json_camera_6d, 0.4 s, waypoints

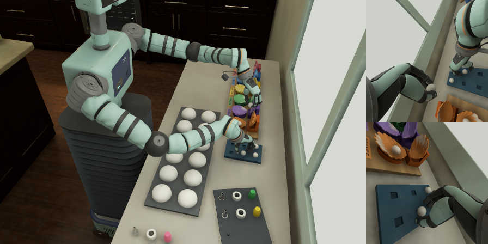R 262 125 1241, 1 77 63, 95 -22 24, 34, tips 13 15 105, 18 62 106, 3 61 106. L 287 -76 1206, 5 73 68, -69 -47 55, 15, tips 13 -24 105, 18 -53 105, 4 -52 105. Base. Camera 1811, -1 -75 -66
{"right": {"position": [0.262, 0.125, 1.241], "rotation": [-0.326, -0.595, 0.734, 0.945, -0.216, 0.244], "gripper": 0.034, "thumb": [0.013, 0.015, 0.105], "index": [0.018, 0.062, 0.106], "middle": [0.003, 0.061, 0.106]}, "left": {"position": [0.287, -0.076, 1.206], "rotation": [-0.720, 0.501, -0.479, -0.691, -0.466, 0.552], "gripper": 0.015, "thumb": [0.013, -0.024, 0.105], "index": [0.018, -0.053, 0.105], "middle": [0.004, -0.052, 0.105]}, "base": [0.000, 0.000, 0.000]}

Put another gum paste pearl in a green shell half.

{"right": {"position": [0.263, 0.130, 1.244], "rotation": [-0.320, -0.596, 0.736, 0.947, -0.215, 0.238], "gripper": 0.018, "thumb": [0.013, 0.023, 0.105], "index": [0.018, 0.052, 0.106], "middle": [0.003, 0.052, 0.106]}, "left": {"position": [0.287, -0.076, 1.206], "rotation": [-0.721, 0.501, -0.479, -0.691, -0.467, 0.552], "gripper": 0.001, "thumb": [0.014, -0.028, 0.104], "index": [0.018, -0.050, 0.104], "middle": [0.004, -0.050, 0.105]}, "base": [0.000, 0.000, 0.000]}
